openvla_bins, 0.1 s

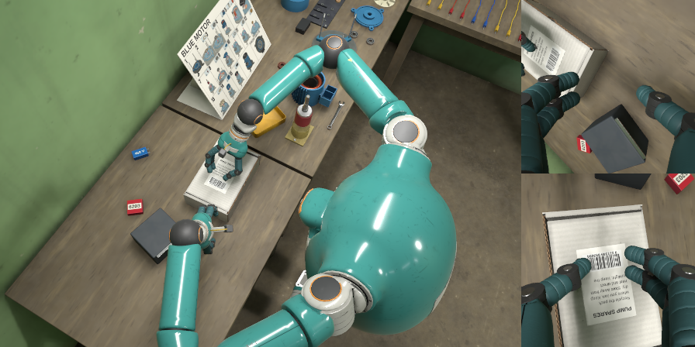R -127 -6 1286, -42 70 58, -83 -55 6, 34, tips 0 -26 146, 12 25 147, -12 25 147. L -136 150 1156, 12 5 99, 4 100 -6, 58, tips 0 38 145, 12 -37 146, -12 -37 147. Base. Camera 2086, 5 -46 -89

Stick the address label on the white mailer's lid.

135 115 125 130 130 128 81 128 127 128 128 129 128 128 129 128 128 128 128 128 128 128 120 128 128 128 128 128 128 128 128 128 128 128 128
